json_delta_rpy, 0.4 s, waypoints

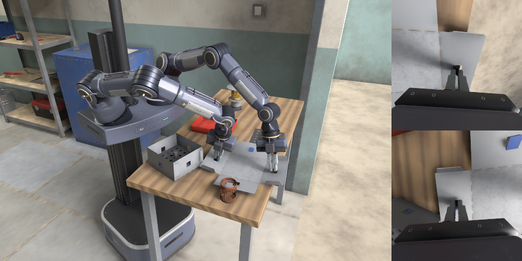R 489 84 31, -26 12 -96, 90 39 -20, 6. L 705 170 31, 27 -11 -96, 90 39 21, 6. Base. Camera 1173 -699 742, -63 60 -49, 70 71 -3

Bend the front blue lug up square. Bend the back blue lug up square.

{"right": {"position": {"x": 8.3, "y": 3.2, "z": 0.1}, "rotation": {"roll": -1.0, "pitch": 2.4, "yaw": -0.2}, "grip": 0.00}, "left": {"position": {"x": -9.3, "y": -4.3, "z": 0.6}, "rotation": {"roll": 1.3, "pitch": -2.0, "yaw": -0.4}, "grip": 0.00}, "base": {"forward": -0.1, "left": 0.1, "turn_left": 0.0}}
